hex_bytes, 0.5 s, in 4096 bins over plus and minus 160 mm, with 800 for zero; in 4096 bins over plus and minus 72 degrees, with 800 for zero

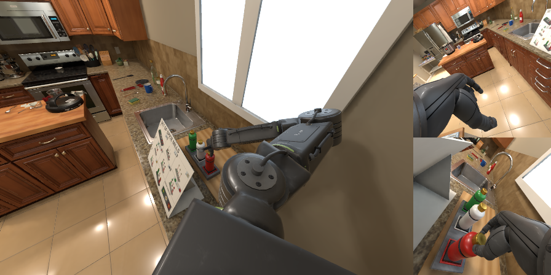R 19 527 474, -1 100 0, -23 0 97, 10, tips 13 24 104, 13 56 105, 6 37 54, -9 35 48, -18 35 43. L -486 368 -240, 18 97 18, 71 0 -71, 37, tips 12 -5 104, 13 -73 106, 5 -37 62, -9 -34 55, -18 -33 50. Base. Head -65 42. Camera 1621, 0 66 75, 100 0 0

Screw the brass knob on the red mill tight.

807804804800800800FFF7FE8028028027E88028008008008008008007FD80E7F88017F68028008008008AF800800800800800800800800800800800800800800800800800800800800
